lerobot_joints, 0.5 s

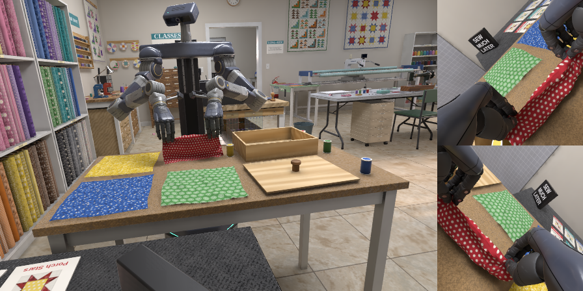R joints 39 53 -72 95 34 -71 28, 564 -119 97, 6 2 -100, 96 28 6, 0, tips 13 49 120, 20 57 126, 3 55 125, -12 49 122, -27 51 109. L joints 27 54 -70 92 28 -75 38, 563 53 98, 6 -2 -100, -97 25 -6, 0, tips 14 -43 123, 21 -53 126, 3 -50 125, -13 -47 122, -28 -49 109. Torso joints 562. Base. Camera 1625 -58 360, -95 13 -28, 15 99 -5
{"right_j1.pos": 39.3, "right_j2.pos": 52.9, "right_j3.pos": -71.8, "right_j4.pos": 94.9, "right_j5.pos": 34.1, "right_j6.pos": -71.2, "right_j7.pos": 27.7, "right_grip.pos": 0, "right_thumb_x.pos": 13.5, "right_thumb_y.pos": 48.8, "right_thumb_z.pos": 119.7, "right_index_x.pos": 19.7, "right_index_y.pos": 56.8, "right_index_z.pos": 125.6, "right_middle_x.pos": 3.1, "right_middle_y.pos": 55.4, "right_middle_z.pos": 125.1, "right_ring_x.pos": -12.4, "right_ring_y.pos": 49.3, "right_ring_z.pos": 121.8, "right_little_x.pos": -27.2, "right_little_y.pos": 51.3, "right_little_z.pos": 108.7, "left_j1.pos": 26.9, "left_j2.pos": 53.8, "left_j3.pos": -70.4, "left_j4.pos": 92.1, "left_j5.pos": 27.7, "left_j6.pos": -74.7, "left_j7.pos": 38.3, "left_grip.pos": 0, "left_thumb_x.pos": 14.1, "left_thumb_y.pos": -43.0, "left_thumb_z.pos": 122.8, "left_index_x.pos": 20.9, "left_index_y.pos": -52.5, "left_index_z.pos": 126.3, "left_middle_x.pos": 2.5, "left_middle_y.pos": -49.9, "left_middle_z.pos": 124.5, "left_ring_x.pos": -12.7, "left_ring_y.pos": -47.4, "left_ring_z.pos": 122.0, "left_little_x.pos": -28.0, "left_little_y.pos": -48.9, "left_little_z.pos": 109.5, "t1.pos": 562.0, "forward.pos": 0.0, "left.pos": 0.0, "turn_left.pos": 0.0}

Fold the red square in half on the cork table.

{"right_j1.pos": 50.1, "right_j2.pos": 42.1, "right_j3.pos": -81.1, "right_j4.pos": 103.7, "right_j5.pos": 23.2, "right_j6.pos": -65.9, "right_j7.pos": 28.2, "right_grip.pos": 0, "right_thumb_x.pos": 20.0, "right_thumb_y.pos": 73.4, "right_thumb_z.pos": 105.3, "right_index_x.pos": 19.9, "right_index_y.pos": 33.4, "right_index_z.pos": 114.5, "right_middle_x.pos": 4.5, "right_middle_y.pos": 43.9, "right_middle_z.pos": 119.4, "right_ring_x.pos": -12.4, "right_ring_y.pos": 49.2, "right_ring_z.pos": 121.8, "right_little_x.pos": -27.1, "right_little_y.pos": 51.3, "right_little_z.pos": 108.8, "left_j1.pos": 35.3, "left_j2.pos": 43.3, "left_j3.pos": -79.5, "left_j4.pos": 101.0, "left_j5.pos": 15.2, "left_j6.pos": -70.4, "left_j7.pos": 41.6, "left_grip.pos": 0, "left_thumb_x.pos": 20.2, "left_thumb_y.pos": -76.4, "left_thumb_z.pos": 103.3, "left_index_x.pos": 19.0, "left_index_y.pos": -27.3, "left_index_z.pos": 114.0, "left_middle_x.pos": 4.7, "left_middle_y.pos": -40.3, "left_middle_z.pos": 119.2, "left_ring_x.pos": -12.7, "left_ring_y.pos": -47.5, "left_ring_z.pos": 122.0, "left_little_x.pos": -27.9, "left_little_y.pos": -49.5, "left_little_z.pos": 109.5, "t1.pos": 562.8, "forward.pos": 0.0, "left.pos": 0.0, "turn_left.pos": 0.0}
